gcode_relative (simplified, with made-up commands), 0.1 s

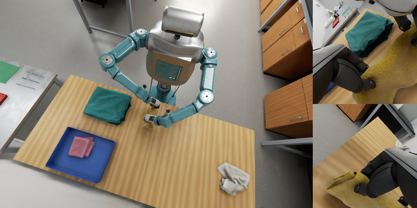R 404 -26 951, 0 -3 -100, 0 100 -3, 9, tips 15 29 125, 21 53 126, 4 53 126. L 533 -25 950, 0 -3 -100, 0 100 -3, 10, tips 15 -30 126, 22 -54 126, 5 -55 126. Base. Camera 754 21 1887, -37 -3 -93, -28 96 7

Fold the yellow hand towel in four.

T1 G91 G1 X-0.2 Y3.3 Z-3.5 A-0.3 B0.0 C0.0 S0.0
T2 G91 G1 X-0.1 Y3.4 Z-3.1 A-0.3 B0.0 C0.0 S0.0
